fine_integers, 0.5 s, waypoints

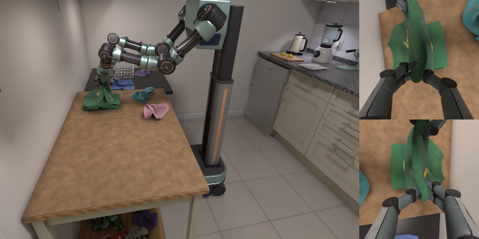R 646 -74 168, 24 31 -92, 95 14 29, 1, tips 0 -3 144, 12 15 148, -12 16 146. L 642 65 154, 19 -33 -92, -96 12 -24, 1, tips 0 5 144, 12 -12 148, -12 -16 144. Base. Camera 429 1305 632, -17 -85 -50, -98 17 5
64599,-7400,16838,-19499,-23625,-6269,104,0,-251,14385,1151,1487,14777,-1151,1639,14551,64246,6488,15425,19565,-22956,5929,146,0,468,14443,1152,-1182,14811,-1152,-1593,14446,0,0,0

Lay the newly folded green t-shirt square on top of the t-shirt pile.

62375,-7639,12708,-19359,-22887,-6194,24,0,2038,12879,1151,-1099,13595,-1151,-172,13792,62455,6274,11705,18967,-22842,5923,0,0,-1964,12826,1151,1520,13440,-1151,-333,13875,0,-2,-4
